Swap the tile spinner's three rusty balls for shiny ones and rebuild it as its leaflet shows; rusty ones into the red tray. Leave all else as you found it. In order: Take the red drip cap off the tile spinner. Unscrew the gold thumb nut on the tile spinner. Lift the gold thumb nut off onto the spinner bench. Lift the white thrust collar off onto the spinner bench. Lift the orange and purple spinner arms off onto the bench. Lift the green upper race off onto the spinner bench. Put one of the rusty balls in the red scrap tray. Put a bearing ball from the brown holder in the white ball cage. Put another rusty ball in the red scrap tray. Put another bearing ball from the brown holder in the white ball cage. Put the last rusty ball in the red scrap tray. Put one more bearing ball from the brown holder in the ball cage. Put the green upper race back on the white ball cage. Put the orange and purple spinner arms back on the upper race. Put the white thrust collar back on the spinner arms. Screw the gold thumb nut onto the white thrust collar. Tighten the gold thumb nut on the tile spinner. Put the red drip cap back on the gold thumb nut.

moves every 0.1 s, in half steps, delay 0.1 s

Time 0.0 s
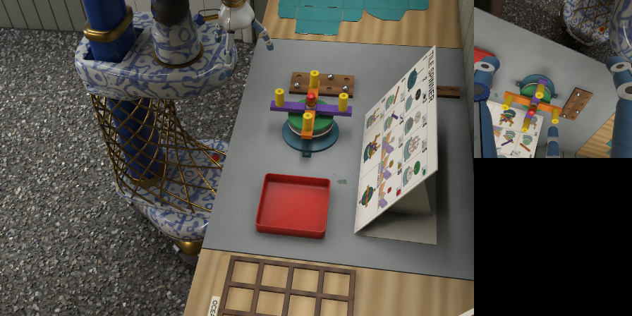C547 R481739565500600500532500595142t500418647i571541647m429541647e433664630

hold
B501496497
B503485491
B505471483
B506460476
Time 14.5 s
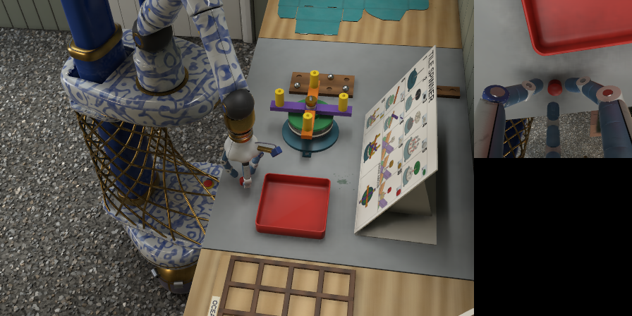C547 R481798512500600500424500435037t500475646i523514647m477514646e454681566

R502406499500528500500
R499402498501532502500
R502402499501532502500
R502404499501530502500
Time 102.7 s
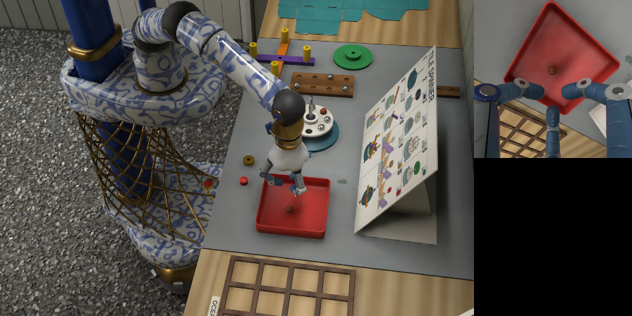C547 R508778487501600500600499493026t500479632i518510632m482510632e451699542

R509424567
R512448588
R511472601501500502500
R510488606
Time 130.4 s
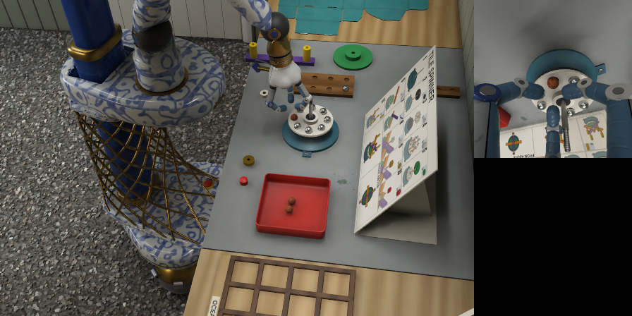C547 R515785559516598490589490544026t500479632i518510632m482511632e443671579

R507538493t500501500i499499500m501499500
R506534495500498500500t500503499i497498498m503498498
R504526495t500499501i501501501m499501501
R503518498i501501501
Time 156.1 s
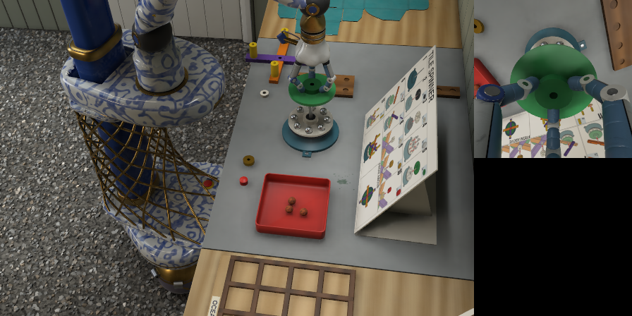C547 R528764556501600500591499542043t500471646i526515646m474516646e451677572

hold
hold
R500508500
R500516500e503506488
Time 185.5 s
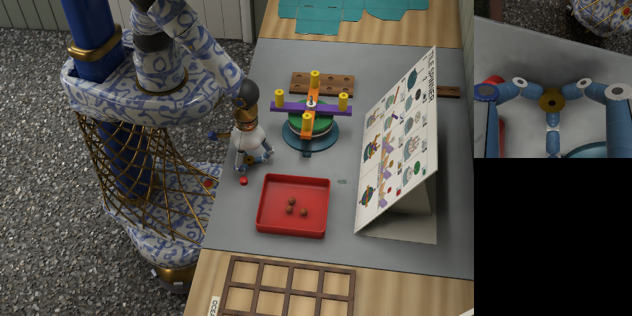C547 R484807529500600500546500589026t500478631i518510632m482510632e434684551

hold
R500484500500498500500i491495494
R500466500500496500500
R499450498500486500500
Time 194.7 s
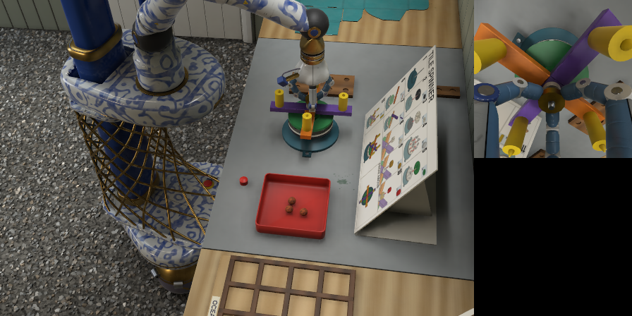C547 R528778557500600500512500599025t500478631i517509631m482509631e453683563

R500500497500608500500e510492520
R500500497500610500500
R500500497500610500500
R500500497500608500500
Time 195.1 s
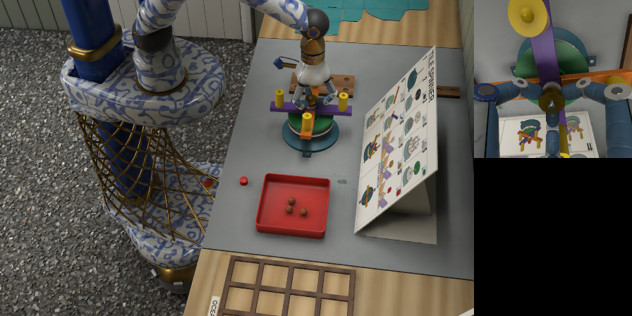C547 R528779556500600500581500558025t500478631i517509631m483510631e455680568

R500500497500608500500
R498500497499608498500
R498500497497608500500
R498500497500608500500
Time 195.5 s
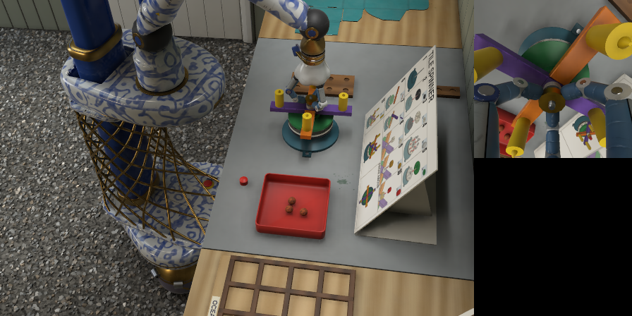C547 R528779556500600500598500480025t500478631i518509631m483510631e457679574

R498500497500608500500i486492491
R498500497499610498500
R498500497499610498500
R498500497500610500500e505498514
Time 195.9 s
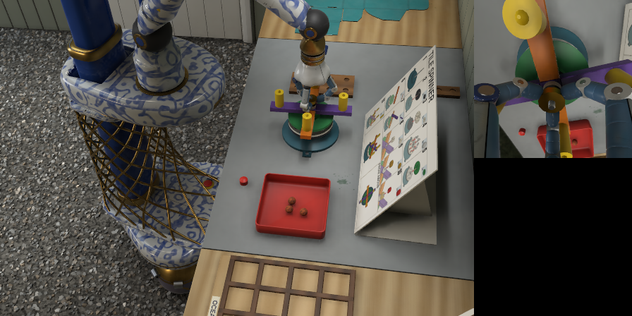C547 R528779556500600500551500414025t500478632i518509631m483509631e459678579

R498500497500608500500
R496500498500608500500
R497500500498608501500
R497500500498608501500
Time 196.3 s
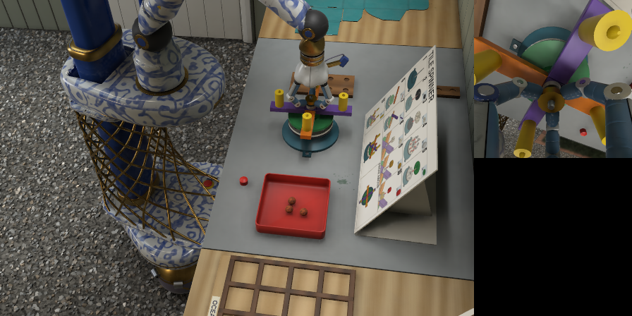C547 R527779556500600501471501404025t500477632i518508631m483509631e460677582

R497500500499610498500
R497500500499610498500
R497500500500608500500
R500500500500608500500t500510494i487494492m512492492
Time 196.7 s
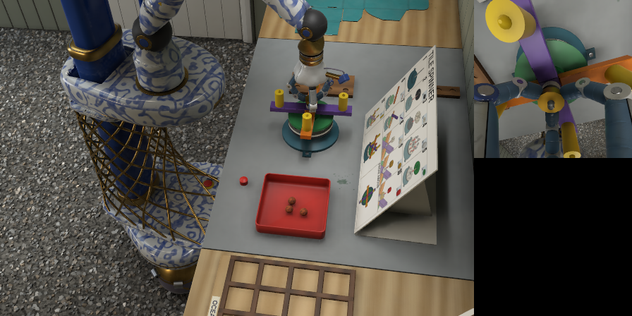C547 R527779556501600500410501457025t500477632i517508631m483509631e462677587

R500500500498604501500
R500500500498586501500
R500500500500568500500
R499500498500558500500e514506527
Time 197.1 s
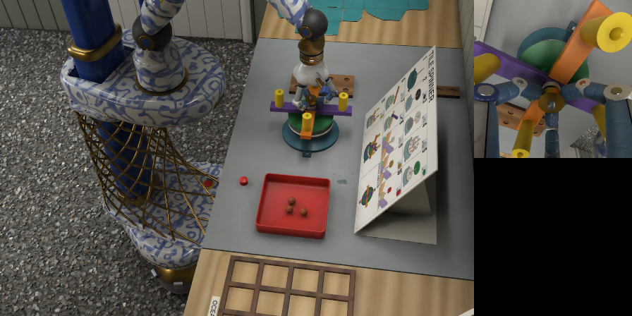C547 R527779556500600500403500526025t500477631i517509631m482509631e464677592

R499500498501550502500e529514553
R499500498500530500500e526512546
hold
hold
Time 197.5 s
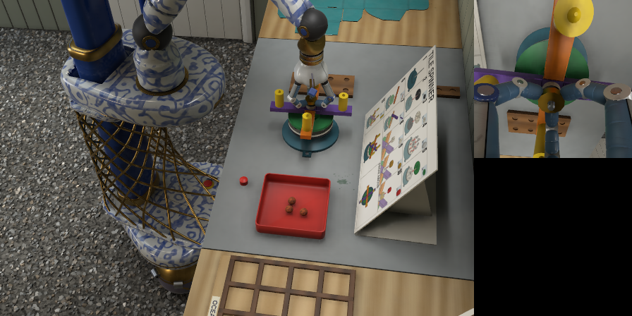C547 R527779556500600500415500553025t500477631i516509631m482509631e468679600

R499500498500500500500
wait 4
R499500498500498500500t500506497i493495496m508496495
R499500498500496500500t500501500i499499500m501499500e506504505
R499500498501494502500t500499500i501500500m499500500e507504510
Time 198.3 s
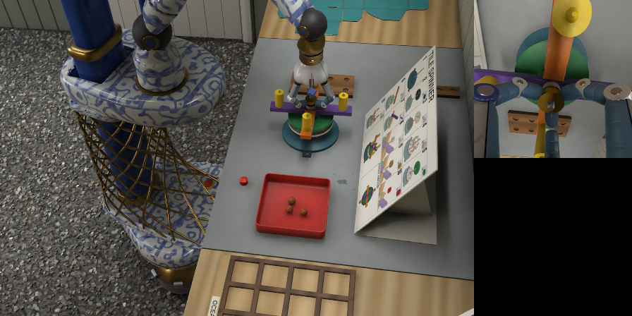C547 R527779556501600500415501553025t500477631i517509631m481509632e468679600

R499500498501492502500t500498500i501501500m499500500e506504505
R499500498500486500500t500498499i502501499m499501499
R500500500500474500500t500498500m499501500
R500500500500452500500t500494500i507504500m495505500
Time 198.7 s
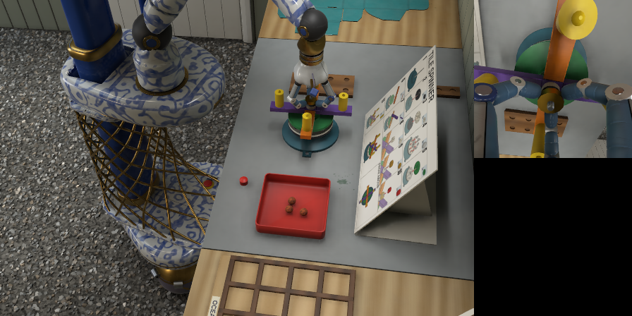C547 R527779556500600500412500548030t500475632i518510632m479509632e469680601

R502500499500430500500i507504501m494506501
R500500500500412500500t500497500m496504500
R500500500500400500500t500500501i503502501
R499500498500394500500
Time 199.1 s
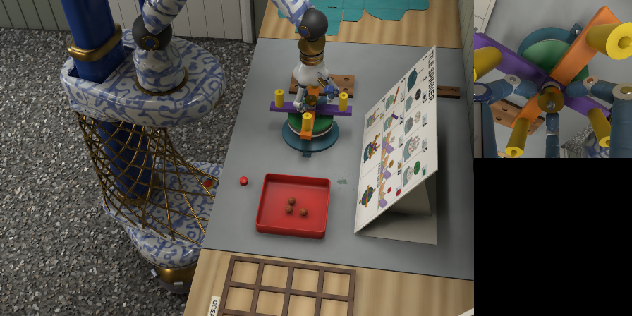C547 R527779556500600500400500500043t500469632i524514632m474514632e468679598

R499500498502394499500
R500500500503392500500
R500500500500394500500
R500500500500394500500
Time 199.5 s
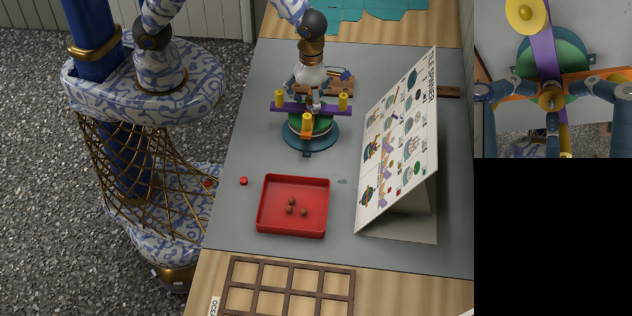C547 R527779556500600500431500427044t500470633i526515633m474514632e465678594

R500498500500394500500
R502500499500394500500
R500500500501394502500
R499500498501394502500
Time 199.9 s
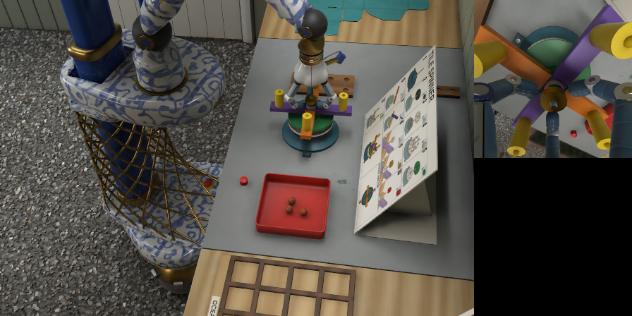C547 R527779556500600499505499400044t500470633i526515633m474514632e463677590

R499500498502394499500
R500500500502394499500
R500500500501394502500
R502500499501394502500
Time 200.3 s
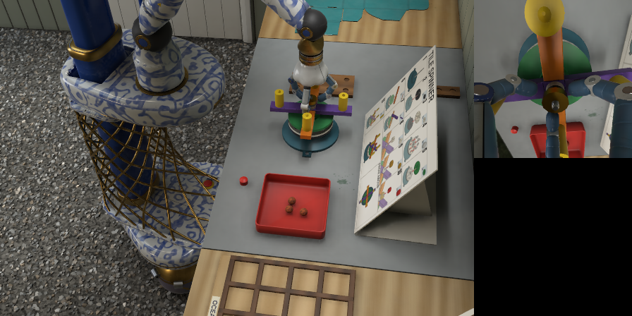C547 R527779556501600500576500435044t500470633i526515633m474514632e461677586

R500500497500394500500
R499500498500394500500
R500500500500394500500
R500500500501394502500
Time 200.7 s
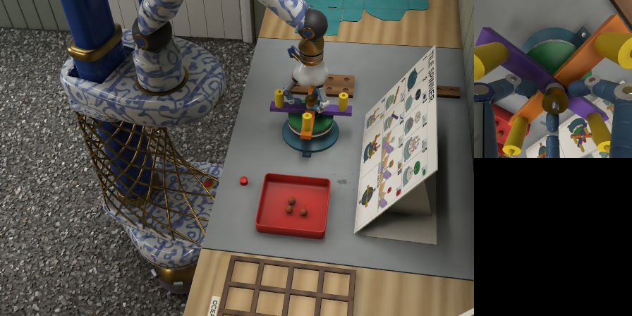C547 R527779556500600500600500510044t500470633i526515633m474514632e460677581

R500500500501394502500
R500500500500394500500
R500500500500394500500
R500500500501394502500
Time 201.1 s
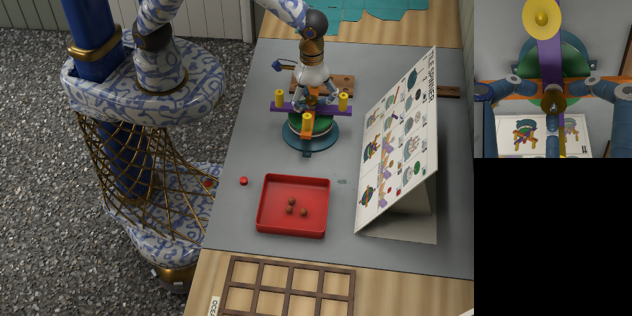C547 R527779556500600500562500579044t500470633i526515633m474514632e458678577

R500500500501394502500
R500500500500394500500
R500500500502394499500
R499500498501394502500
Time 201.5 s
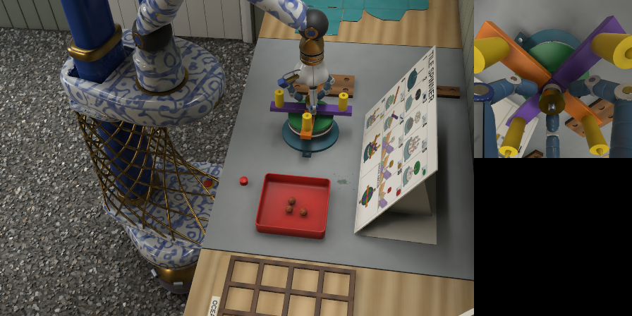C547 R527779556500600500485500599044t500470633i526515633m474514632e456679573

R499500498501394502500e487512465
R500500500500394500500
R502500499502400499500
R503500500503424500500
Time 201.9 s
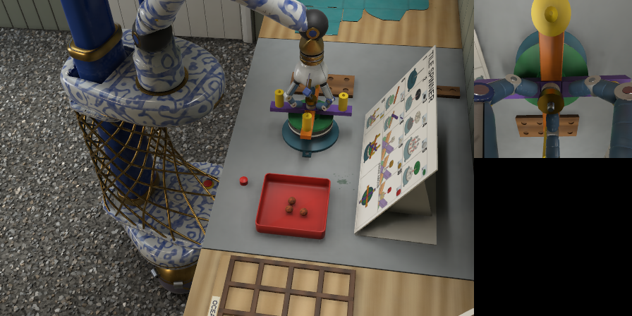C547 R527779556500600500418500558044t500470633i526515633m474514632e454681566

R503498500500452500500e496512478
R503498500500478500500
R500500500500494500500
hold
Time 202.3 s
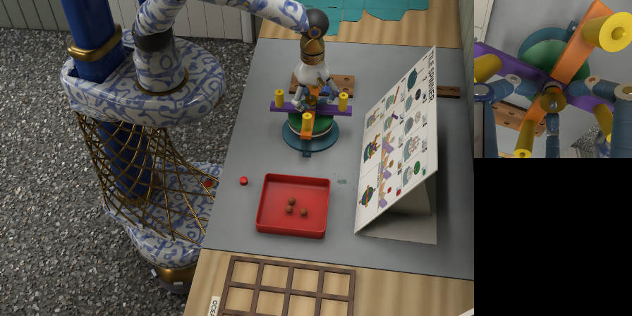C547 R527779556500600500402500521044t500470633i526515633m474514632e453683561

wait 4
R500500500
hold
hold
R500500500t500506500i496497500m504498501
R500500500500502500500
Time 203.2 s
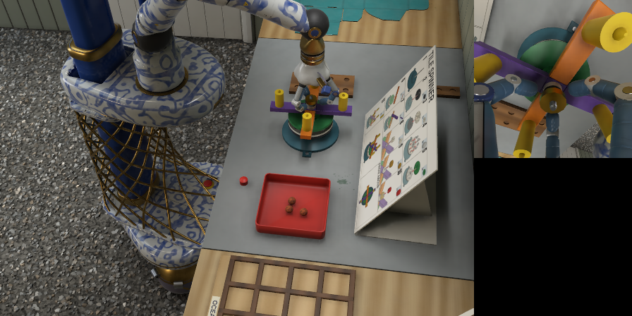C547 R527779556500600500402500521043t500470633i526515633m474514632e453683561

Rt500505500i496498500m504498500
R500500500500502500500t500503500i495498500m505498500
R500500500500502500500t500503500i495498500m505498500
R500500500500502500500t500503500i496497500m505498500
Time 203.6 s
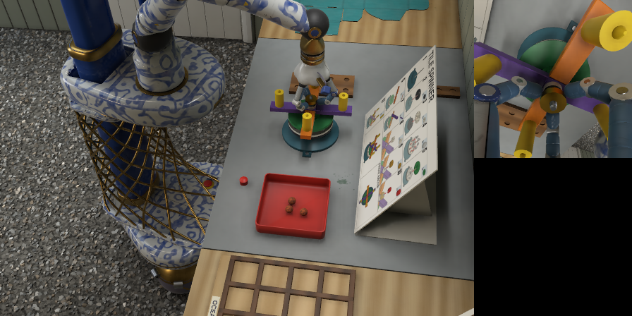C547 R528779556500600500402500522031t500477633i520512633m479512633e453683562

R500500500500504500500t500498500i500500499m505497500
R500500500500504500500t500500499i497498498m502499499
R500500500500510500500t500504497i493496496m505496496
R499500498500522500500t500506497i490495495m507495495
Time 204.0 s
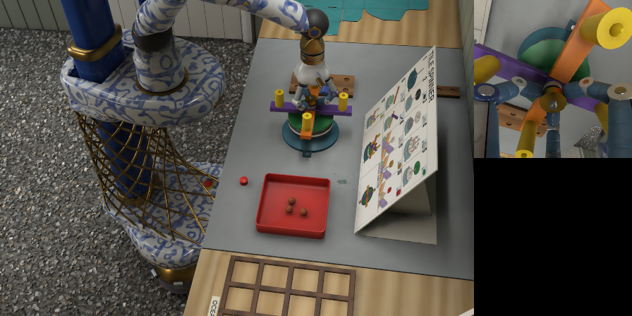C547 R527779556500600500403500525029t500477633i520511633m482511633e453683562

R502500499500542500500
R502498499500562500500i492496496
R500498500499584498500i492496495m508496495
R500498500499602498500t500505497i491495494m509495494
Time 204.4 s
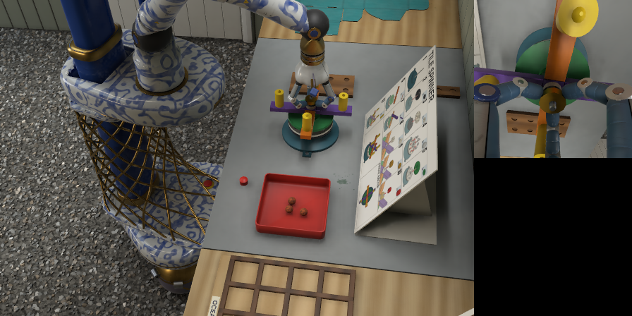C547 R527779556500600500419500559027t500478632i519510632m482510632e454682564

R500498500500608500500t500506497i490494494m510495494
R499498498500610500500t500507496i489495494m510495494
R499498498500610500500
R499498498500608500500
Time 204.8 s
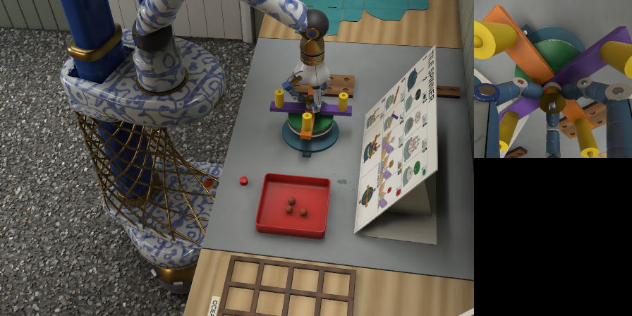C547 R528779556500600500489500599026t500478632i518510632m482510632e456680570

R499498498498610501500
R499498498498610501500
R499498498499608498500
R497498500499608498500
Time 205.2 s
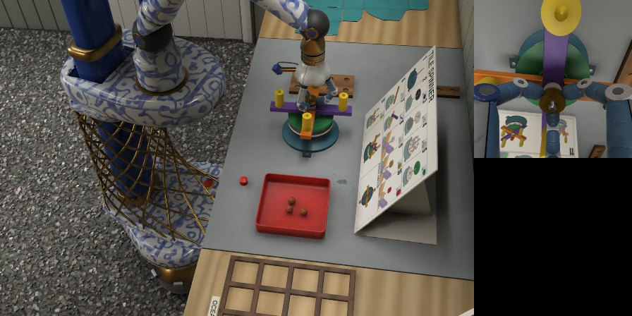C547 R528779556500600500566500575026t500478632i518511632m482510632e458678575

R497498500500610500500
R498498501500610500500
R498498501500610500500
R498498501500610500500
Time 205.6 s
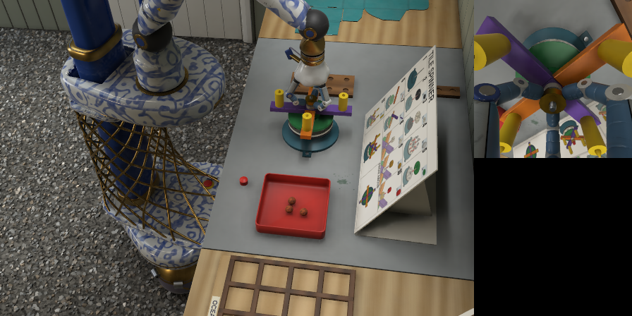C547 R528779556500600500600500502026t500478632i518511632m482510632e459678580

R497498500500610500500
R498498501500608500500
R498498501500610500500
R498498501500610500500
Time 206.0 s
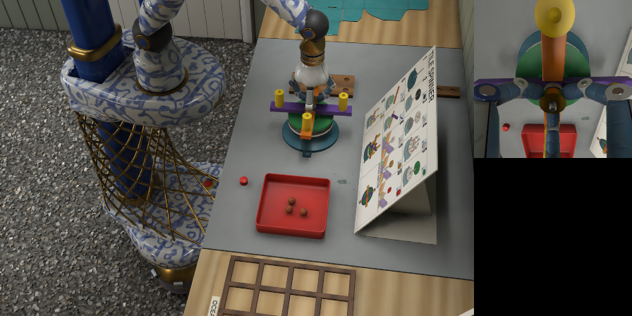C547 R528779556500600500569500427026t500478632i518511632m482510632e461677584

R498498501498610501500
R498498501498608501500
R498498501499608498500
R500498500499610498500i490493493m511495493
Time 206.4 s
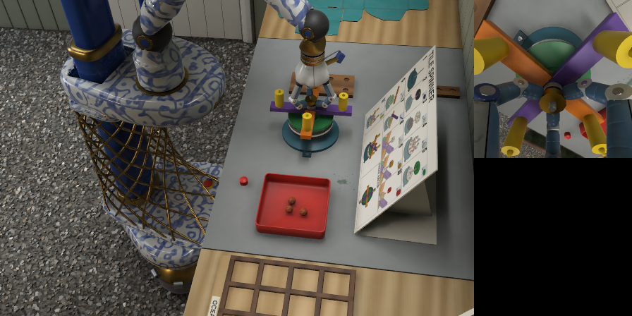C547 R528779556500600500493500400026t500478632i518511632m482510632e463677588

R500498500500610500500
R500498500500610500500
R500498500500610500500
R500498500498608501500
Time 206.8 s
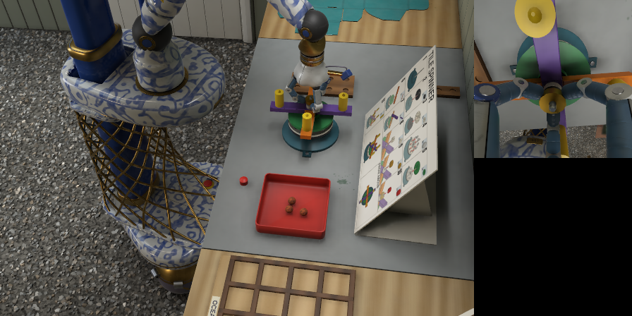C547 R527779556500600500421500439026t500478632i518510632m483511632e465678593

R500496500498608501500
R500496500500608500500
R500498500500610500500
R500498500500602500500
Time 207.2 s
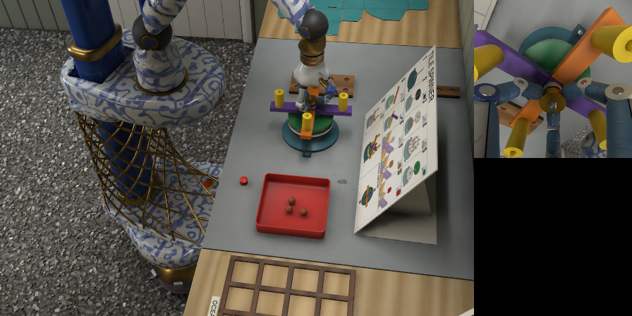C547 R527779556500600501401500517026t500478632i519510632m483511632e468679598

R500496500500564500500i489495493m510494494
hold
Rt500505497i490496494m508495495
Rt500504498i492497495m507496496
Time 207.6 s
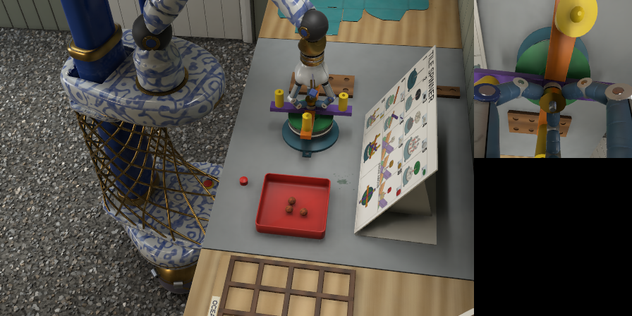C547 R527779556500600501415500553026t500478632i518510632m483510632e469680601

hold
Rt500504498i492496495
R499496498
R499494498
hold
Rm508496495
Rt500505497i490495494m509496494
Rt500506496i489495493m510495493
Rt500503498i494497497m505497497
R500496500500498500500t500499500i501500500m500500501e504502509
R500496500500492500500m499500500e505504514
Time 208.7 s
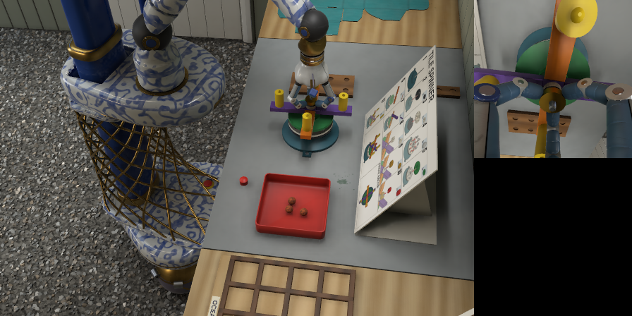C547 R527779556500600500415500552027t500478632i518511633m482510633e469680600

R500496500500482500500t500498500i502501500m499501500e503502508
R499498498500462500500t500498500m498501499
R499500498500440500500t500497500i502502499m498502499
R500502500500420500500t500497500i504502499m496503499
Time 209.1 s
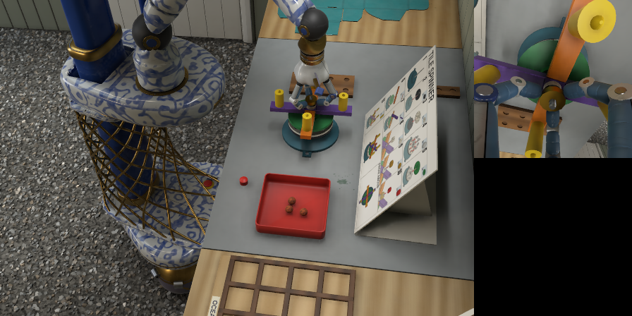C547 R527779556500600500405500532032t500475632i520512633m480511633e470680602

R500500500500406500500i503502500
R500498500500398500500
R500500500500394500500
R500500500500394500500
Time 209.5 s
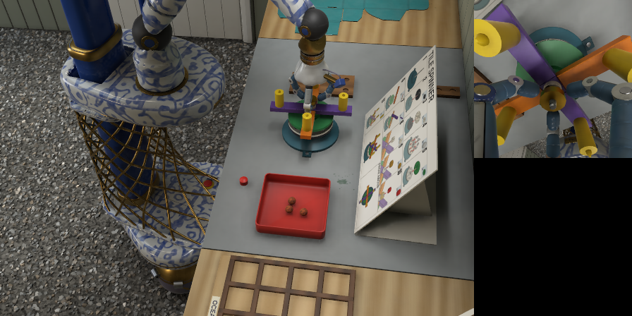C547 R527779556500600500408500461039t500473632i523514632m476514633e468679598

R500500500500394500500
R499500498502392499500
R499500498501394502500
R500500500501394502500
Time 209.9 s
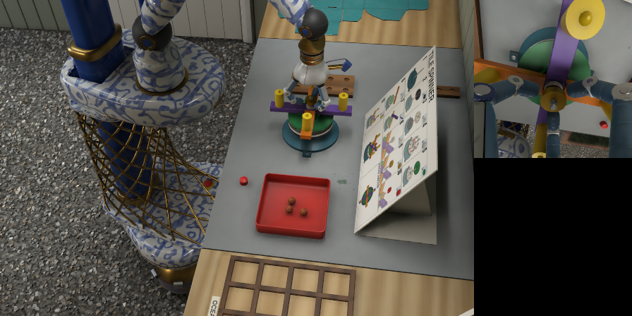C547 R527779556500600500465500406039t500473632i523514633m476514633e465678593

R500500500500394500500
R499498498502394499500
R500498500503394500500
R502500499501394502500
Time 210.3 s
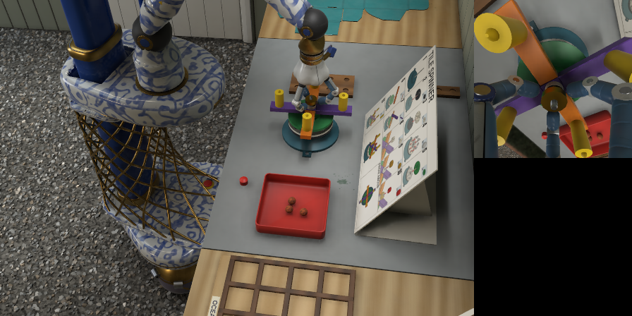C547 R527779556500600500543500410039t500473632i523514633m476514633e463677589

R502500499500394500500
R500500500500394500500
R500500500500394500500
R500500500501394502500
